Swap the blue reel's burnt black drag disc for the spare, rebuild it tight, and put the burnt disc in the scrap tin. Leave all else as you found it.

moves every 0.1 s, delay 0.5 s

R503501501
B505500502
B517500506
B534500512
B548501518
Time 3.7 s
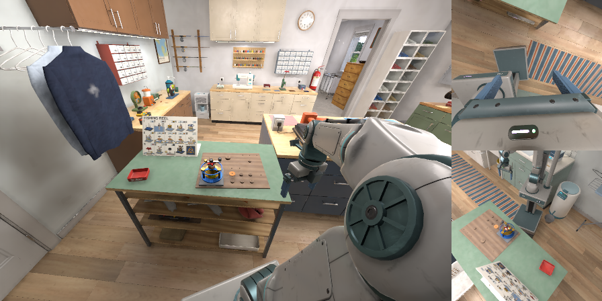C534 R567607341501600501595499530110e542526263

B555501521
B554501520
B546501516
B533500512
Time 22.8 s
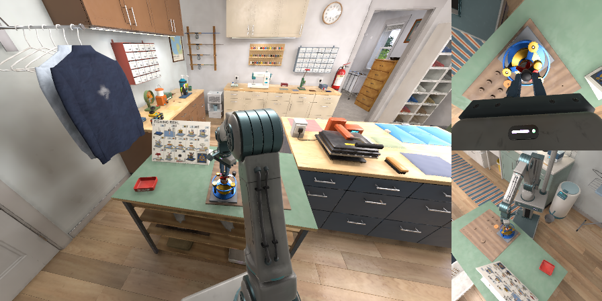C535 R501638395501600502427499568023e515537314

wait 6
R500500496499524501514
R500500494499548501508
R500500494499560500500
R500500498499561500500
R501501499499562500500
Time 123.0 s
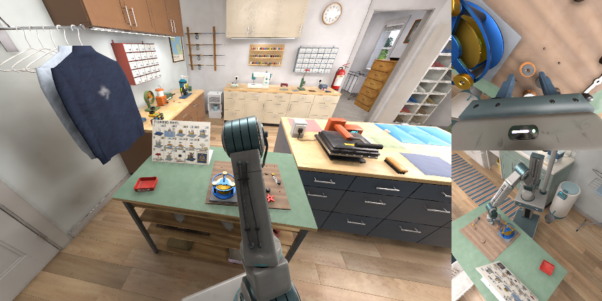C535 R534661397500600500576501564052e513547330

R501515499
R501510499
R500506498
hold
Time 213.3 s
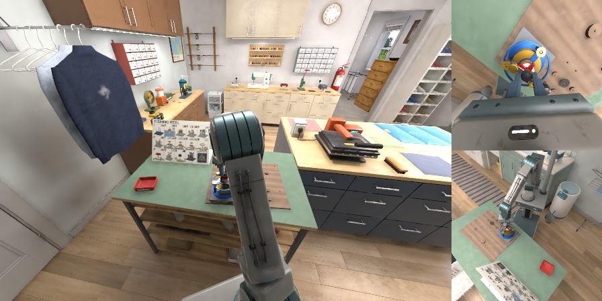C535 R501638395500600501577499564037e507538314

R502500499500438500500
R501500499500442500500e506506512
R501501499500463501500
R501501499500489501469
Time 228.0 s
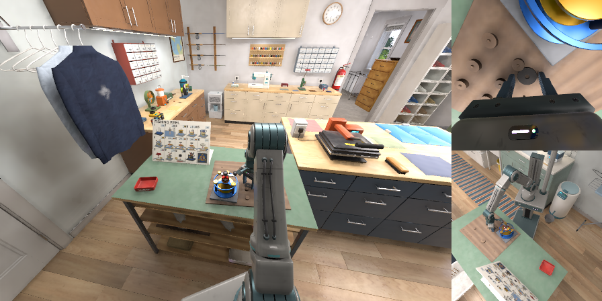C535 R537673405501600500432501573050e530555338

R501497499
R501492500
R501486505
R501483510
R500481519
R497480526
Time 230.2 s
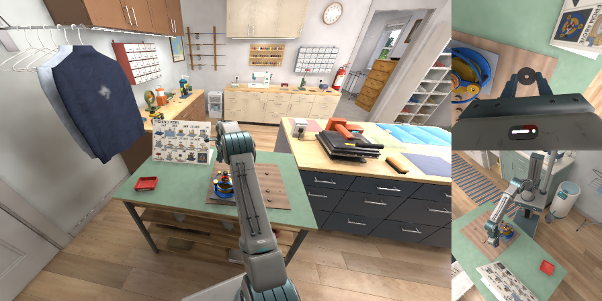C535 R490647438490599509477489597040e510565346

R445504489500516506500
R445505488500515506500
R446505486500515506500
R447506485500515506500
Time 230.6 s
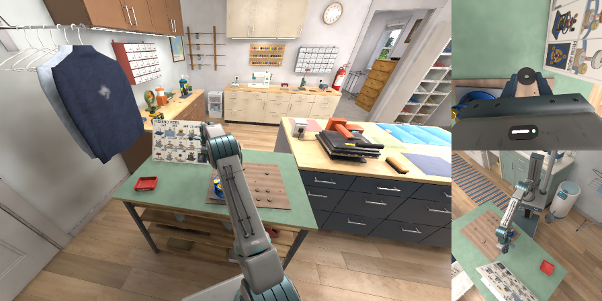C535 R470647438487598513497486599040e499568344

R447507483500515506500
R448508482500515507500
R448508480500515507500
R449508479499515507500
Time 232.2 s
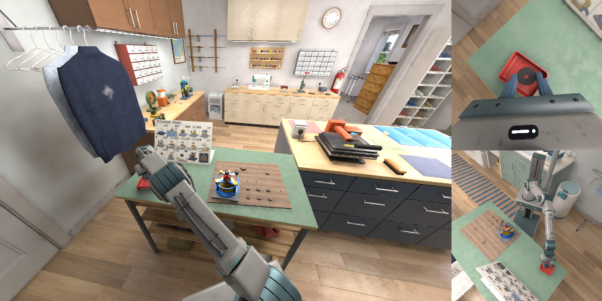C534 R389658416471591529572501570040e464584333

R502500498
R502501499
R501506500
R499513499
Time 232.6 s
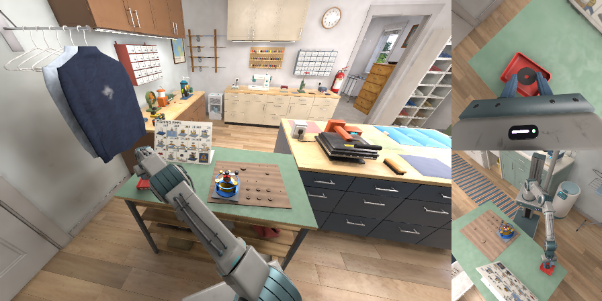C534 R388659416470591529572502569040e463586333

R500520499
R501523499
R502521500
R502518500
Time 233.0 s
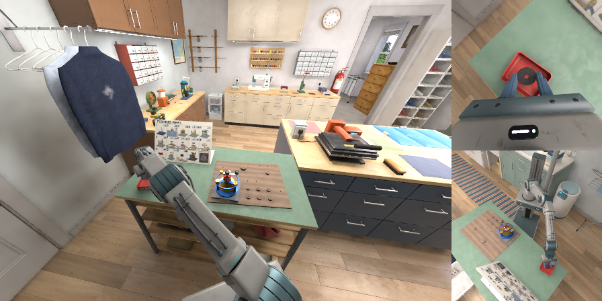C534 R388659416470591529572502570040e463585333

R502512499
R502507499
hold
R502502499500501500500
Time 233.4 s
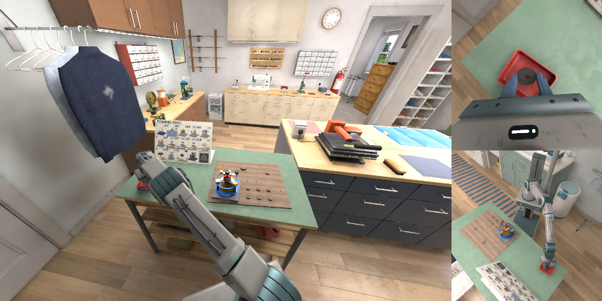C534 R387667416470591529572501570040e462589334

hold
hold
R503500500500500500515
R503500500500500500508
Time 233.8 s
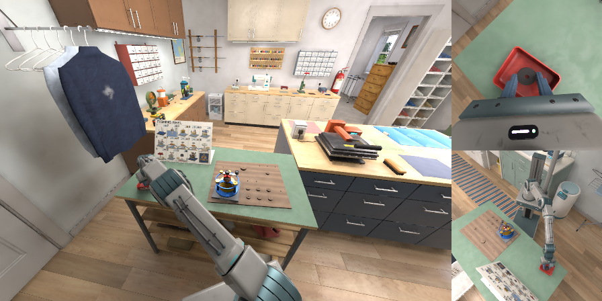C534 R387671416470591529572502570040e461592335

hold
hold
R502500499
R502495499e492509495
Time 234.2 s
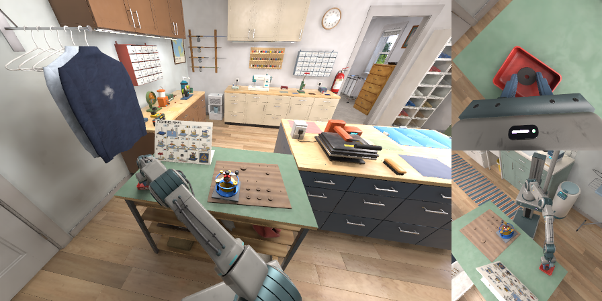C534 R387671416470591529572501569039e461592334

R502488499e493505494
R501477500e495502495
R502468499e497496495
R506464496e499487491
R510464490e500478487
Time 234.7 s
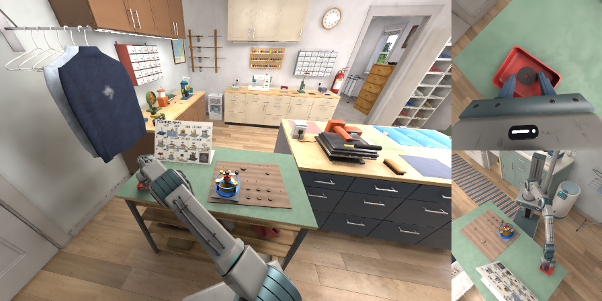C534 R387671416471591529572501569047e461592334

R516462484e503468481
R520460479500499500540e506461476
R523461477500499500540e508462474
R521467479500500500540
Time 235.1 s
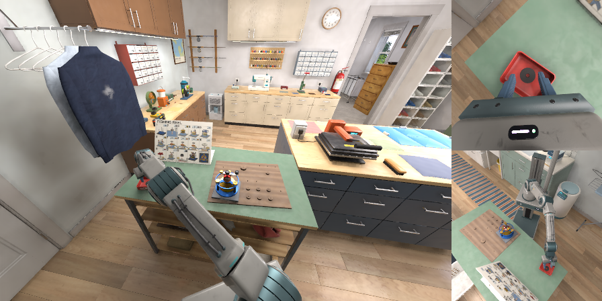C534 R387663415470591529572501569047e462588333

R516478484499500500522
R511486490
hold
hold
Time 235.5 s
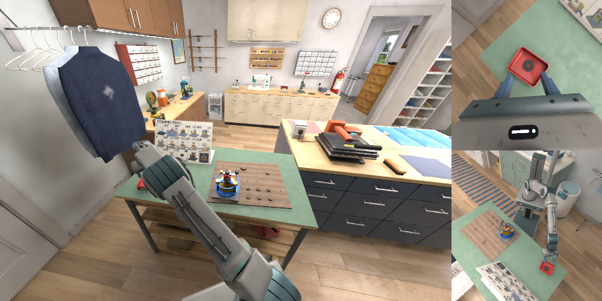C534 R393645409470591529572501569074e466572326

R501501500
hold
hold
hold
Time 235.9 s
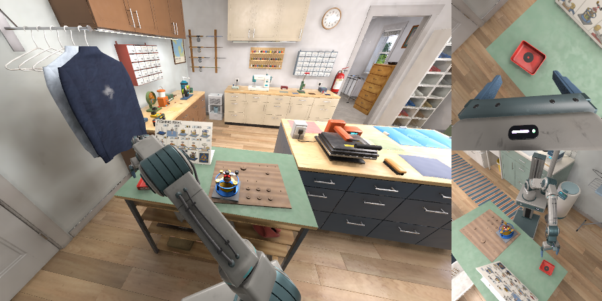C534 R398636403470591529572502569110e471560319

hold
R502500501
hold
hold
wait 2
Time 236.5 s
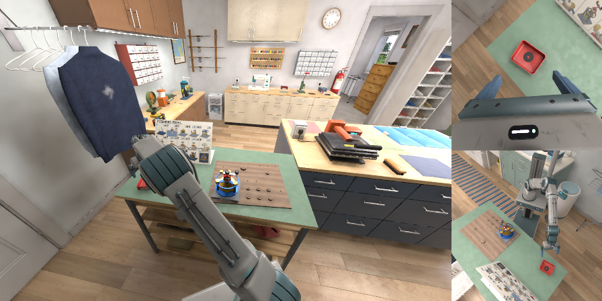C534 R399636403470591529572502569110e471559319

hold
R502501500
hold
hold
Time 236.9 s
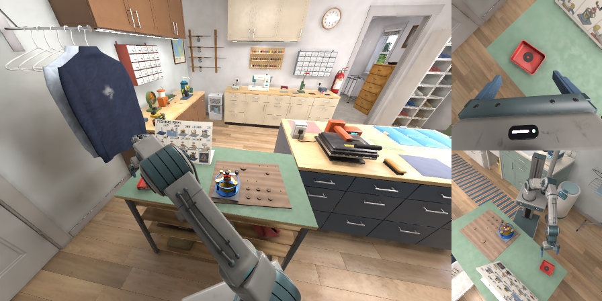C534 R399636403470591529572502569110e471559319

hold
hold
hold
hold
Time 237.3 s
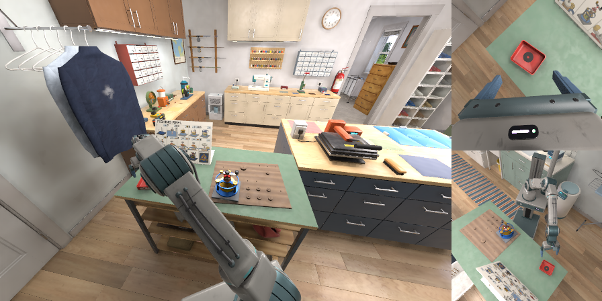C534 R399636403470591529572502569110e471559319

hold
hold
hold
hold
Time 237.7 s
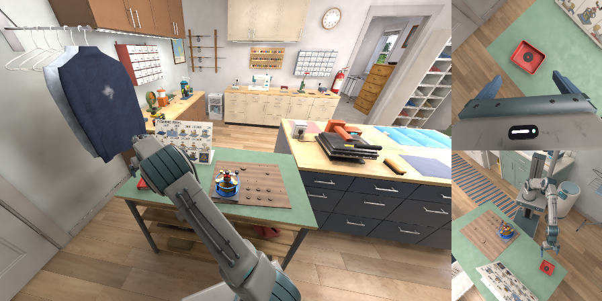C534 R399636403470591529572502569110e471559319

done
